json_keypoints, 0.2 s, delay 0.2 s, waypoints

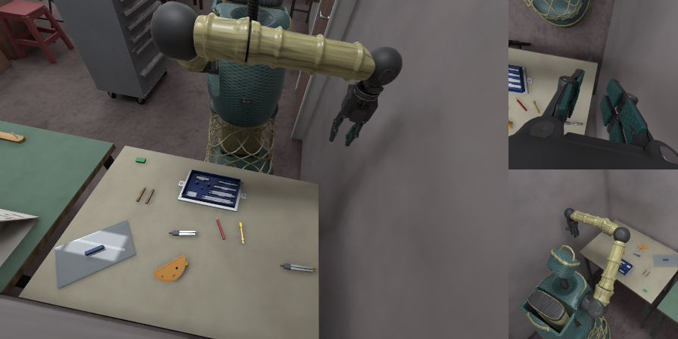R 534 303 285, -1 0 -100, 29 96 0, 39. Base. Camera 1061 -32 776, -60 8 -80, 0 99 10
{"arm": {"points": [534.5, 303.5, 404.9, 525.2, 274.7, 285.0, 542.2, 331.5, 284.8]}, "base": [0.0, 0.0, 0.000]}

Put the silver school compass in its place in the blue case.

{"arm": {"points": [560.4, 294.5, 393.7, 543.5, 270.5, 273.7, 578.6, 318.4, 273.8]}, "base": [-0.1, 0.0, 0.000]}
